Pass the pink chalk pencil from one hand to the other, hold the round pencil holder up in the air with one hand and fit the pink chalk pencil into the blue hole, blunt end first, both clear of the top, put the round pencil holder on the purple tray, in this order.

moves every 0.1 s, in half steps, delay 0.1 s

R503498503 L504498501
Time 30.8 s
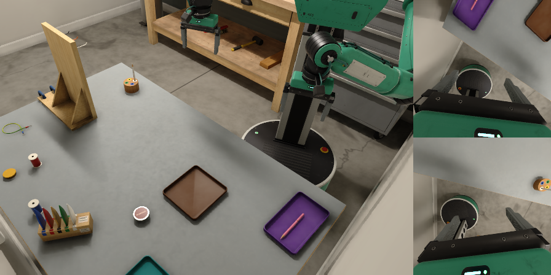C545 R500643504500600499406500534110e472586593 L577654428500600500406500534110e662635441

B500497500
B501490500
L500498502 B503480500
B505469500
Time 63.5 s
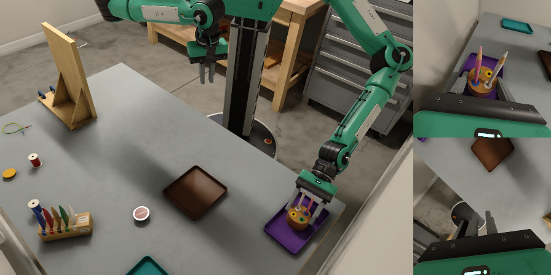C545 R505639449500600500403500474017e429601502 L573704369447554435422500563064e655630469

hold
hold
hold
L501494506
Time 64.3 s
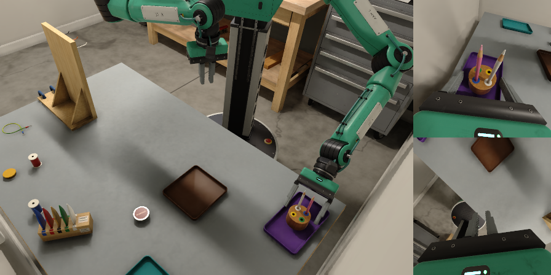C545 R505639449500600500403500474017e429601502 L575701372447554435422500563086e661630474

L546434563
L544436562
L533450549
L521468532
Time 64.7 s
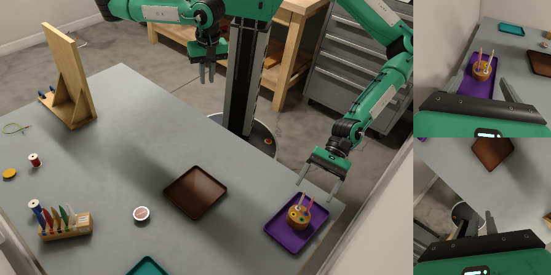C545 R505639449500600500403500474017e429601502 L585688384448554434422500562086e675622484

L508484516
hold
hold
hold
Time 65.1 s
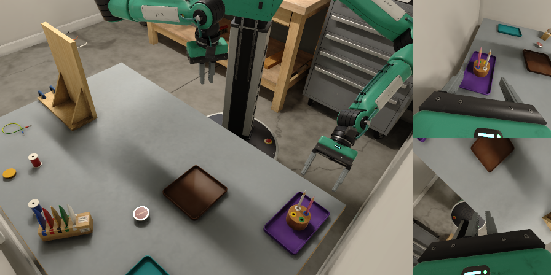C545 R505639449500600500403500475017e429601502 L587686387447554435422500563086e677620485

hold
hold
hold
hold
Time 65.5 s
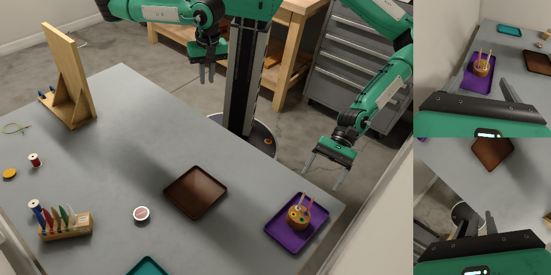C545 R505639449500600500403500474017e429601502 L587686387447554435422500563086e677620485

hold
hold
hold
hold
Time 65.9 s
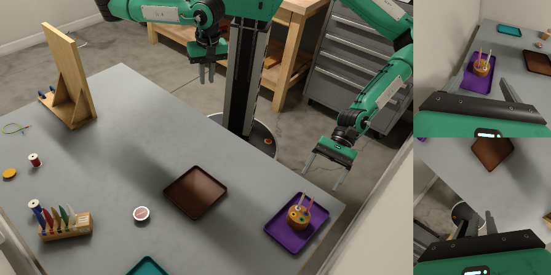C545 R505639449500600500403500474017e429601502 L587686387447554435422500563086e677620485

done
